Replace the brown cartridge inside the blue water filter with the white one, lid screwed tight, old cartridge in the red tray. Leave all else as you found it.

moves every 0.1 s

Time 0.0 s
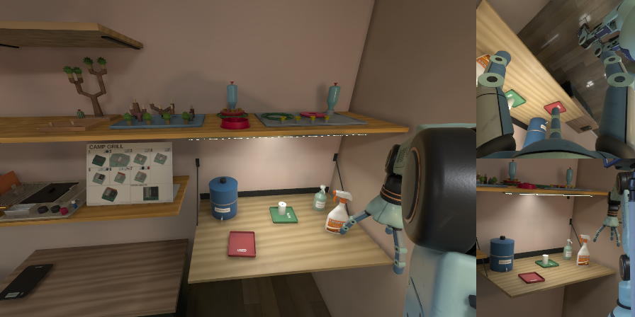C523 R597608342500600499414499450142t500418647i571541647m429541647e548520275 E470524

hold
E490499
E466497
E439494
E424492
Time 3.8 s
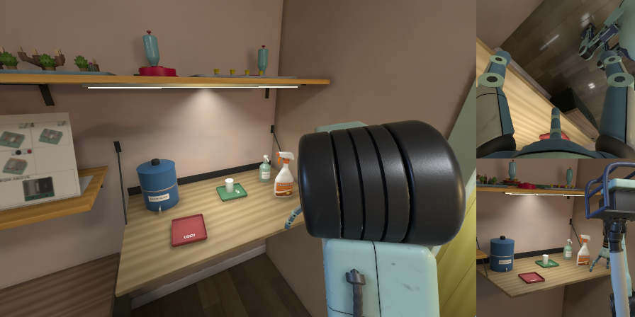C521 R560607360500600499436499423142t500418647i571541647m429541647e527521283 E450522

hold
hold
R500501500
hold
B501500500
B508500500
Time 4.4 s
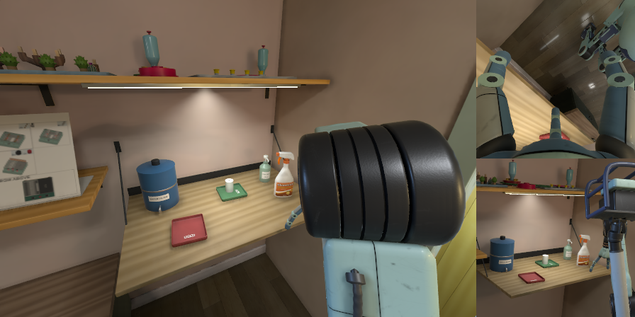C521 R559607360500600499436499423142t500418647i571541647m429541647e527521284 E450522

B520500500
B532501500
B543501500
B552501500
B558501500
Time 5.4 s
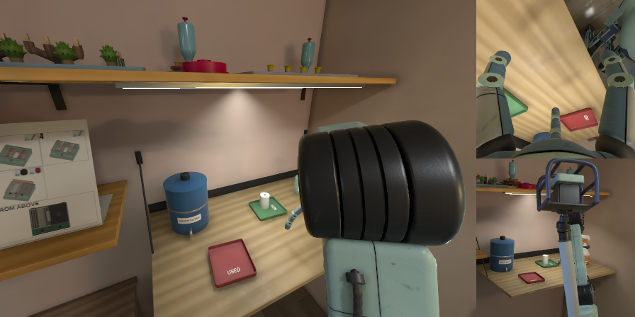C521 R560607360500600499436499423142t500418647i571541647m429541647e530521281 E450522

B547501500
B536501500
B525500500
B513500500
hold
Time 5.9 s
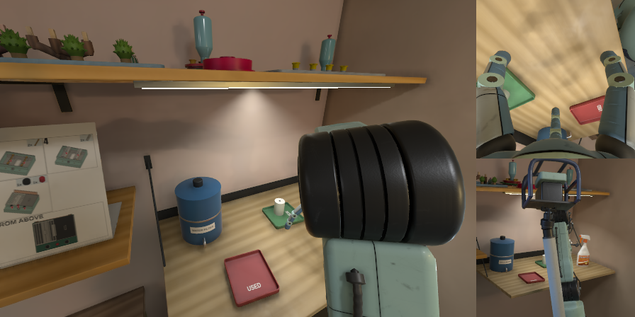C521 R560607360500600499436499423142t500418647i571541647m429541647e528521283 E450522

hold
hold
hold
hold
hold
R495497501501507501500t500505500i495497500m505497500
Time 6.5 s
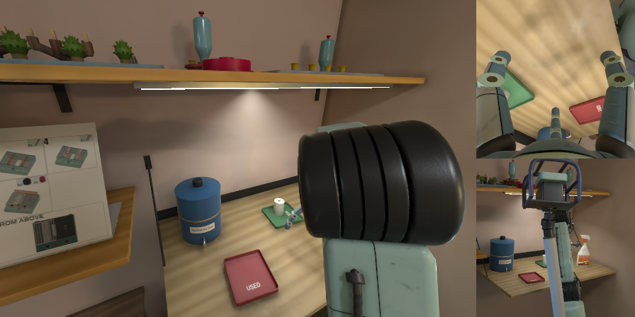C521 R560607360500600499436499423142t500418647i571541647m429541647e527521284 E450522

R488493503501517503500t500512500i490494500m510494500
R479487505502528505500t500511500i490494500m510494500
R472483507502538507500i498499500m502499500
R466480508501545509500t500506502i490494502m510494502
R463478509500549511500t500498500i497499500m502499500
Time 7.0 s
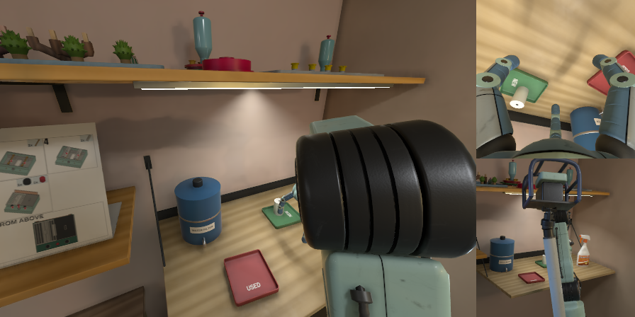C521 R547600364491599505405493471122t500431647i560535648m440535648e525520280 E450522

R462478509499551513500t500500499i498499499m502499499
R462478509498551514500t500501499i503502499m498502499
R462477509496551515500t500515501i482490500m518490500
R462477509494551516500t500501500i500499500m501500500
R463478509493549517500i504502499m496502499
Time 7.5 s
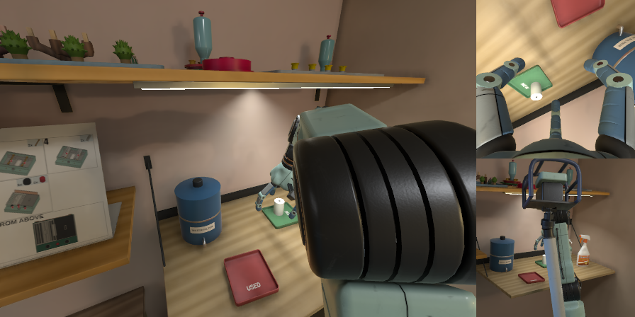C521 R528589368478596514419474553102t500439648i550529648m450529648e523519274 E450522

R462478509491549518500
R462477510489549519500
R463478509489547520500
R462478509487547521500
R462478509486545523500
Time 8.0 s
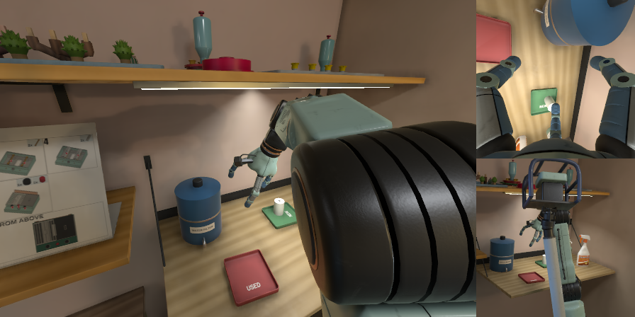C521 R507576373463590523504476597118t500433647i558533647m442533647e523519272 E450522

R464479509488543526500
R465480508491541528500
R465480508489540529500
R467481508486536528500
R470484508485532527500
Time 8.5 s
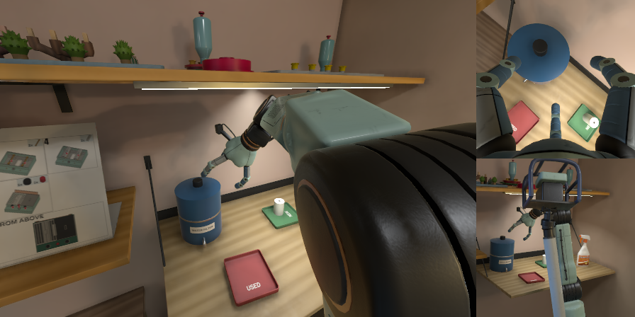C521 R484563379445574540577524559118t500433647i558533647m442533647e523518267 E450522

R473487506486527525500
R477494506485522519500
R481502506483517513500
R480507506480516512500
R479510505479518513500
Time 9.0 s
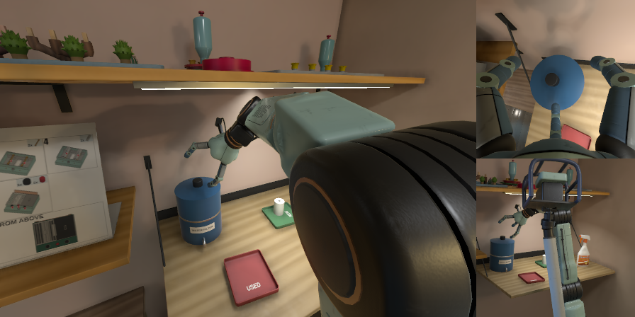C521 R471561382440568541578562511118t500433647i558533647m442533647e523518270 E450522

R478511506480520514500
R478511506482520515500
R481509505486517514500
R486507503490513511500
R493504502494507507500
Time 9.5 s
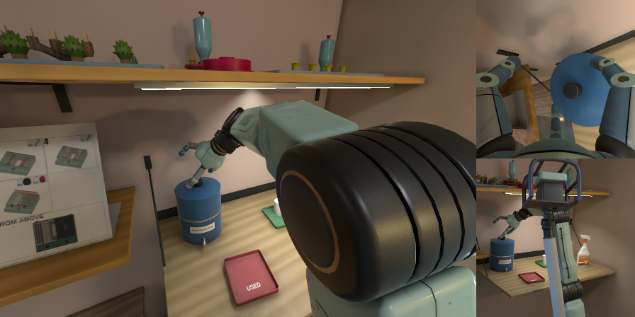C521 R461566385437566541559575469118t500433647i558533647m442533647e522519275 E450522

hold
R500500500
hold
hold
hold
R500505498
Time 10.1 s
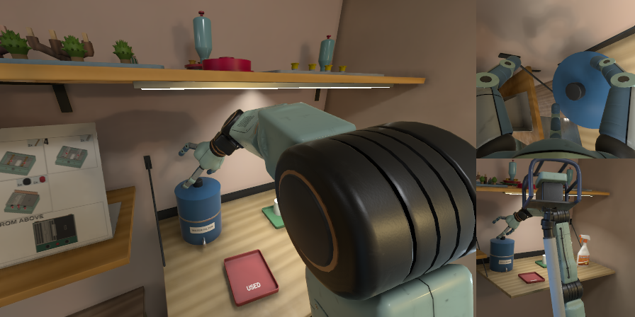C521 R460567385436565541555576465118t500433647i558533647m442533647e522519275 E450522

R500510496
R500513497
R500513498
R500512500
R500511500500499499500
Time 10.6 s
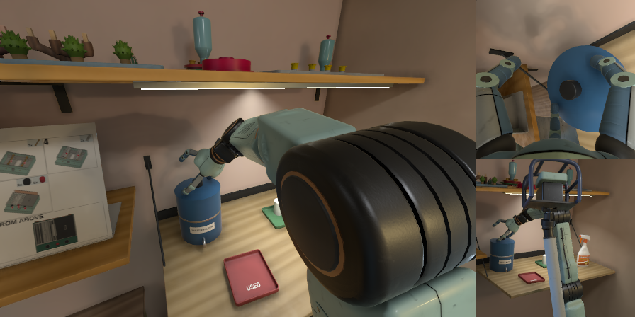C521 R460572383436565541555576465117t500433647i559531647m442530647e522519274 E450522

R499510501500496499500m500504500
R498509501500491500500i500505500m499506500
R498508502500486500500i499505500m497507500
R498507501499482500500i499506501m497510500
R498506500499481500500m497512500
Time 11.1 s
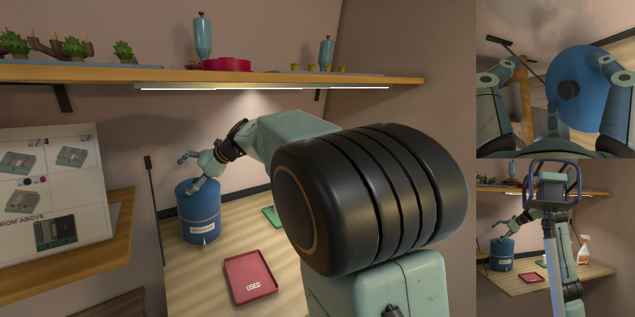C521 R460573383430566529561576476115t500433647i560528646m442524647e521521280 E450522

R498505500499480500500i499507501m497514499
R498503500499480500500i498508500m497515498
R498501499500480500500i498508500m496516498
R496498497507481500500i497509500m496516498
R494494493516481499500i497509500m497516498
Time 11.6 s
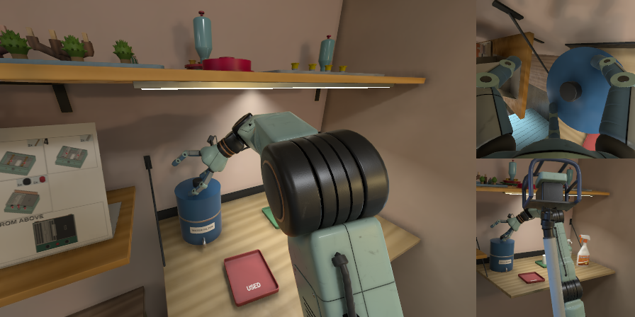C521 R459571381425566506566575501118t500433647i559536647m441528647e520525291 E450522

R490490485527476498500i499501500m497517498
R487489480536469497500i500496500m497517497
R489493478537469497500i501495500m497517497
R492497480533472497500m497516497
R496500489520483498500m497516497
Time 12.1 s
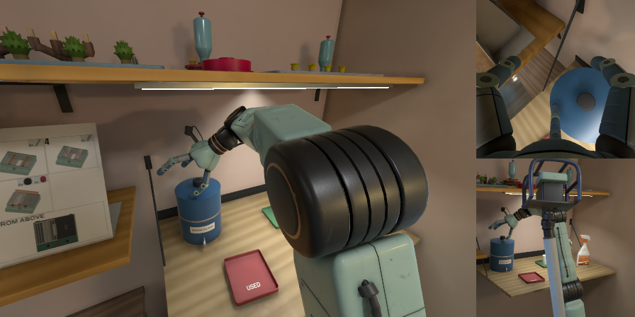C521 R453566371425566505550552569118t500433647i558534647m442533646e521521283 E450522

R498502498508493500500m497516497
hold
hold
R506503503
R513503504m496514498
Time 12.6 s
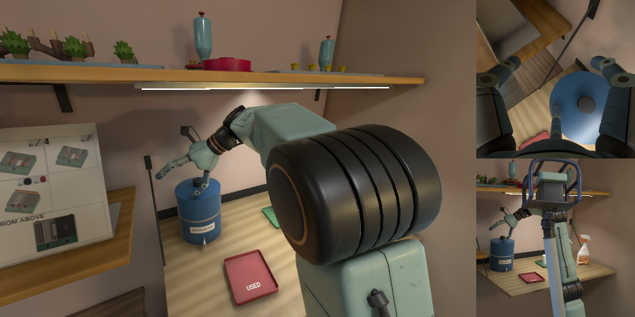C521 R453565369425566505546548575118t500433647i558534647m443535646e521521282 E450522

R520503506
R524503510501500500500m495513498
R526503518501501500500
R525504526m494512498
R519504534501500501500
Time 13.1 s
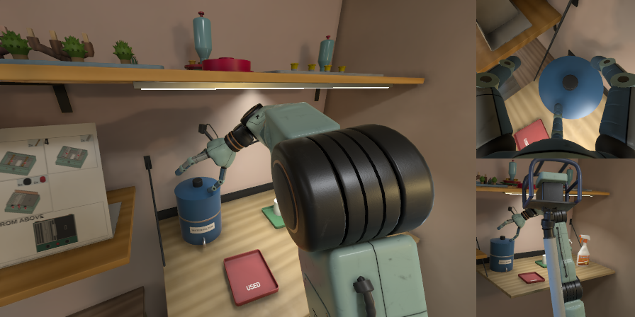C521 R467565376425566506548547574119t500433647i558534647m445540647e522522286 E450522

R510504538m491507498
R500503539501501501500m489506497
R491503537m488505497
R481502533500501501500m488506497
R473503527500501501500m490507497
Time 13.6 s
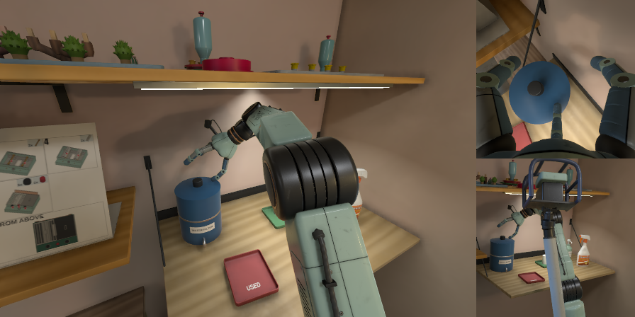C521 R465565395425566507548547574119t500433647i558534647m443537647e522531304 E450522

R466503518501501501500m490506497
R462503509501502501500m490506497
R458504501i514504498m491504497
R455506493i523508497m494502498
R459506483499498500500i533510496m494500498
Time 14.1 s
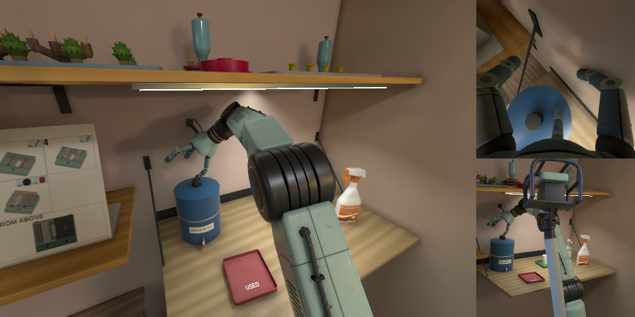C521 R448564396425565512551546572105t500433647i532530648m442542645e516532306 E450522

R467506476i539510495m493499499
R479505470i540509493m493499499
R491505467498498500500i534507492m493499500
R503504465499499500500i525503492m492498499
R514503466i501498500
